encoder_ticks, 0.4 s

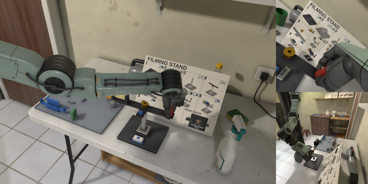R joints 54 58 31 33 -72 -66, 608 -539 198, 0 0 -100, 99 10 0, 17, tips 19 37 148, 32 72 149, 9 74 149, -13 52 67. Torso joints 674. Camera -86 -783 862, 68 39 -62, 51 -86 2
2666,2712,2400,2424,1225,1301,17,19,37,148,32,72,149,9,74,149,-13,52,67,674

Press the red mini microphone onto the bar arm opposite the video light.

2667,2691,2462,2415,1186,1325,2,23,71,135,29,58,144,8,58,142,-13,52,68,673
